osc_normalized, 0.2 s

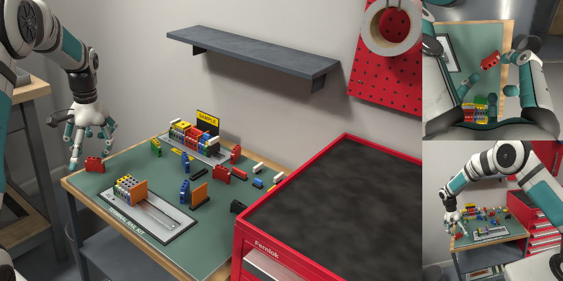R 539 385 83, 0 0 -100, 87 50 0, 102, tips 0 -124 124, 35 -11 147, 16 22 108, -16 22 108, -35 -11 147. Base. Camera 4 -411 650, 70 51 -50, 61 -80 3

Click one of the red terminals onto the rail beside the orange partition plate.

[-0.003, 0.001, 0.000, -0.006, 0.004, -0.004, -0.30, 0.000, 0.000, 0.000, 0.000, 0.000, 0.000, 0.000, 0.000, 0.000, 0.000, 0.000, 0.000, 0.000, 0.000, 0.000, 0.000, 0.000, 0.000]
